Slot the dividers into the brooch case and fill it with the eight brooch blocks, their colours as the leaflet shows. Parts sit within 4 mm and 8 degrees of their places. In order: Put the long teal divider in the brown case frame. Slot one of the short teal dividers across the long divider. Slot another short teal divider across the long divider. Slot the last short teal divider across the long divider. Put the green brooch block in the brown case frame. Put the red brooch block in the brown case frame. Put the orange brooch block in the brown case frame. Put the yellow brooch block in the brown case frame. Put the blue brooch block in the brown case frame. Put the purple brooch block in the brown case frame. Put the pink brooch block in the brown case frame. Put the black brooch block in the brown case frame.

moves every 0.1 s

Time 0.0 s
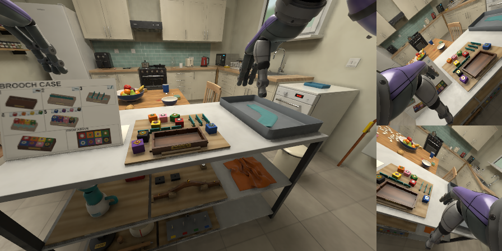C529 R541516332500600500499500600096t515488623i521606624m504606625r487607622e599505275 L430505312500600500501500400096t515512623i521394624m504394625r487393622e389508252 E500529

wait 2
Ri501500500r500489501
Ri502500500m501500500r500458494
Rm502500500r502436467
Rm502500500r503448447
Ri501500500r502476456
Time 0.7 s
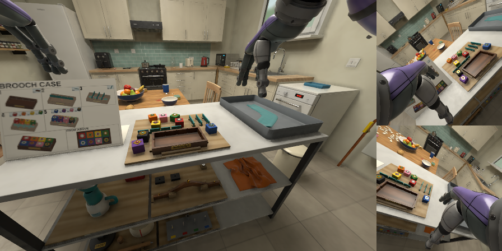C529 R541516332500600500499500600096t515488623i523606624m506606625r489543592e599505275 L430505312500600500501500400096t515512623i521394624m504394625r487393622e389508252 E500529

Rr501496478
Rr500499493
Ri500498501r500500495
Rt500506501i500491501m500494500 L497502496500502500500
Rt500511501i500486501m500488500 L493505491500504500500
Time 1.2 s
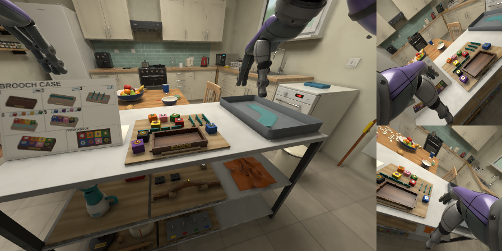C529 R541516332500600500499500600096t515489623i524602625m506605625r490540567e599505275 L430506311500600500500500400096t515512623i521394624m504394625r487393622e388509251 E500529

Rt500511501i500488500m500488500 L487509483500507500500
Rt500513500i500490499m500488500 L482513476500511500500
Rt500513500i500489500m500488500 L478516470500514500500
Rt500513500i500488500m500488500 L476517467500516500500
Rt500513500i500487500m500488500 L476517467500516500500
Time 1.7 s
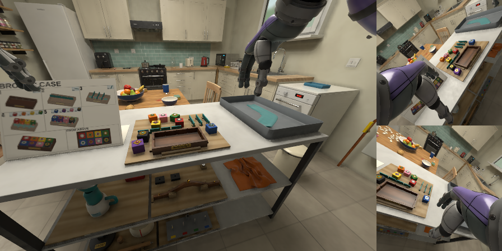C529 R541516332500600500499500600060t515509624i524582625m506585625r490540566e599505275 L420513298500600501478501402096t515512623i521394624m504394625r487393622e380519237 E500529

Rt500511500i500488500m500488500 L477516469499515499500
Rt500510500i500488500m500488500 L482513476499512499500
Rt500509500i500489500m500488500 L487510483499508500500
Rt500509500i500495500m500489500 L492506489499505500500
Rt500509500i500496500m500495500 L497502496
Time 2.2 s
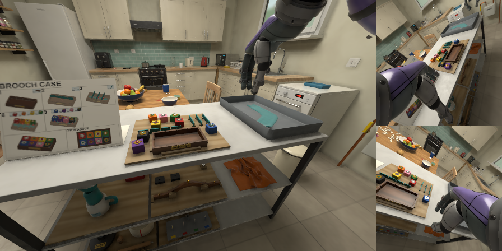C529 R541516332500600500499500600029t515523624i524566625m506569626r490540566e599505275 L412519286500600500460500408096t515512623i521394624m504394625r487393622e377528223 E500529

Rt500503500m500497500
Rt500501500i500499500
Rt500506498i500496499m500495498r500500499
Rt500503499i500498499m500498499 B504499503
Rt501509498i499496499m500496499r500501498 B515497510
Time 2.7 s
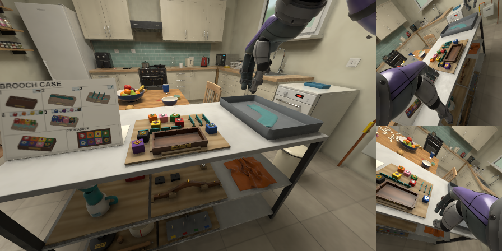C529 R541516332500600500499500600016t515531624i524562625m506562625r490540566e599505276 L411520286501600500459500409096t515512623i521394624m504394625r487393622e377528223 E500529

Rt501512496i499494498m500495498r500500497 B529495520
Rt501512497r500500497 B542493529
Rt499494502i501504501m500504501r500500502 B552491536
B558490540
B558490539
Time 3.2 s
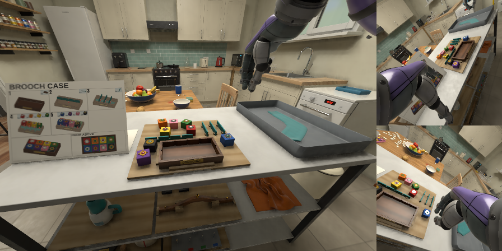C529 R541516332500600500499500600011t515535623i523561625m506561624r490540565e599505275 L411520286501600500459500409096t515512623i521394624m504394625r487393622e377528223 E500529

B555490538
B548492533
B537494526
B525496518
B510498508
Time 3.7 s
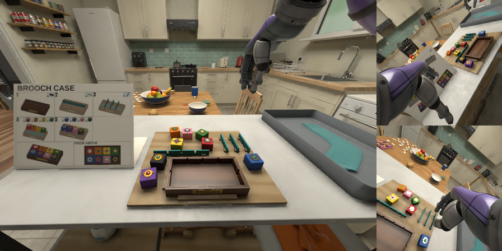C529 R541516332500600500499500600017t515531624i524563625m506563625r490541566e599505276 L411520286501600499459500409096t515512623i521394624m504394625r487393622e377527223 E500529

hold
hold
hold
hold
hold
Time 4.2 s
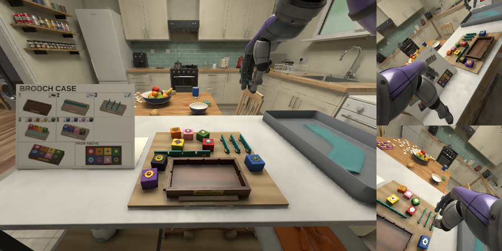C529 R541516332500600500499500600017t515531624i524563625m506563625r490541566e599505275 L411520286501600500459500409096t515512623i521394624m504394625r487393622e377528223 E500529

hold
E499501
E491516
E478540
E466562
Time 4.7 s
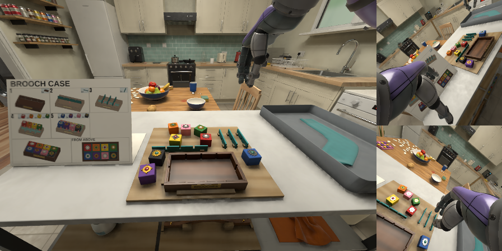C533 R538515334500600500495500600017t515531624i524563625m506563625r490541566e597503278 L409518283501600500462500407096t515512623i521394624m504394625r487393622e377526219 E498533

E464565
E474546
hold
hold
hold
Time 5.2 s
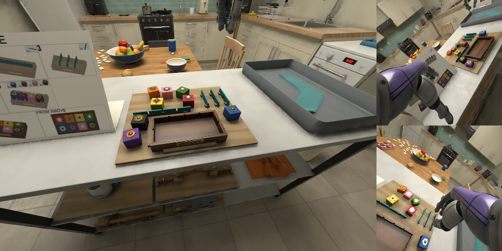C546 R524510340500600500482500598017t515531624i524563625m506563625r490541566e590499293 L403514273501600500475500403096t515512623i521394624m504394625r487393622e379522205 E490546

hold
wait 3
R499501500500500501500
R496503499499500503500
R491505498497501506500
R486508496496501510500e502505501
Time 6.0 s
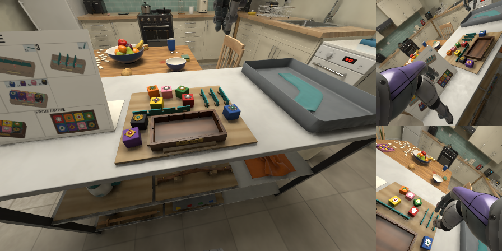C546 R522511339495600498483501599017t515531624i524563625m506563625r490541566e590500293 L403514273501600500475500403096t515512623i521394624m504394625r487393622e379522205 E490546

R481510495494501514500e505505499
R478512493491502518500e506509500
R474512490488504521500e506512501
R472511487486505524500e507514501
R470509484482506527500e508517501
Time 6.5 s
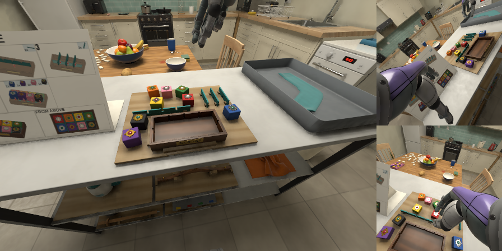C546 R507517334461590481486514598017t515531624i524563625m506563625r490541566e593505294 L403513273501600500475500403096t515512623i521394624m504394625r487393622e379521205 E490546

R469506481478508529500e508516500
R468502479472510531500e509517499
R470497479467511533500e510518498
R474492481463513533500e510521498
R478488483457514533500e511521497
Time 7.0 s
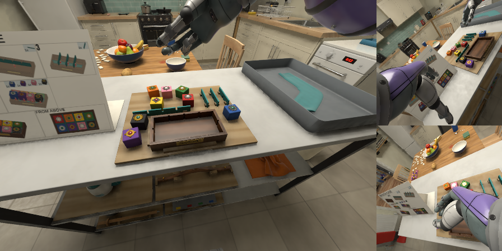C546 R491515323419543459485552584017t515531624i524563625m506563625r490541566e597514293 L403513273501600500475500403096t515512623i521394624m504394625r487393622e379522205 E490546

R483483488452514533500e510520496
R486476493447514534500e509519496
R487470499443513534500e505514498
R490467508443511532500e500509501
R493469517440510532500e498510503
